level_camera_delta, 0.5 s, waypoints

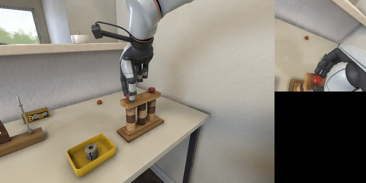R -28 181 451, 1 100 -1, -24 1 97, 33, tips 21 39 177, 34 93 178, 9 93 178, -14 58 92, -30 56 83. Base. Camera 360, 0 36 93, 100 1 0

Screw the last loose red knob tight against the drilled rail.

R500498502501441502499t499500500i501500500m500500500r500499502l501500501 B500500500
